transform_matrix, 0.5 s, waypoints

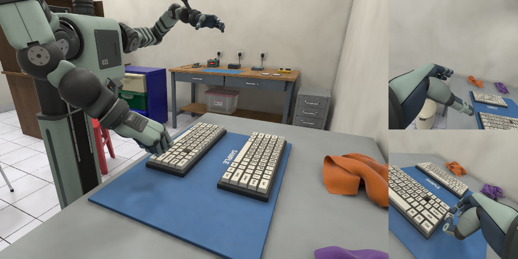R 433 -338 72, 4 45 -89, 100 -8 1, 5, tips 14 25 91, 15 49 92, 6 37 60, -8 34 53. L 445 222 343, 22 -88 -42, -98 -20 -10, 81, tips 13 10 103, 18 -89 104, 3 -89 105, -11 -90 102. Base. Camera 620 -776 311, -21 90 -37, 97 23 0
right matrix: 0.073 0.996 0.042 0.433 0.891 -0.084 0.447 -0.338 0.449 0.005 -0.894 0.072; gripper: 0.005; thumb: 0.014 0.025 0.091; index: 0.015 0.049 0.092; middle: 0.006 0.037 0.060; ring: -0.008 0.034 0.053
left matrix: 0.001 -0.975 0.221 0.445 -0.433 -0.200 -0.879 0.222 0.901 -0.095 -0.423 0.343; gripper: 0.081; thumb: 0.013 0.010 0.103; index: 0.018 -0.089 0.104; middle: 0.003 -0.089 0.105; ring: -0.011 -0.090 0.102
base: 0.000 0.000 0.000

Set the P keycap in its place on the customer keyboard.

right matrix: -0.447 0.867 -0.223 0.452 0.774 0.499 0.389 -0.301 0.448 0.001 -0.894 0.069; gripper: 0.002; thumb: 0.014 0.027 0.090; index: 0.015 0.047 0.092; middle: 0.006 0.037 0.061
left matrix: 0.000 -0.975 0.222 0.446 -0.433 -0.200 -0.879 0.222 0.901 -0.096 -0.422 0.343
